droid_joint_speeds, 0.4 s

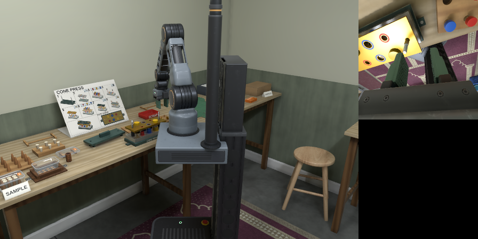R joints 71 23 119 0 38 -16, 185 -370 175, 0 0 -100, -83 -56 0, 41. Torso joints 547. Base. Camera 59 1339 733, 1 -93 -35, -100 -1 -1

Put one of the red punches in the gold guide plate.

[0.54, 0.43, -0.39, -0.01, -0.05, -0.45, 0.56, 0.000, 0.000, 0.000, 0.000]
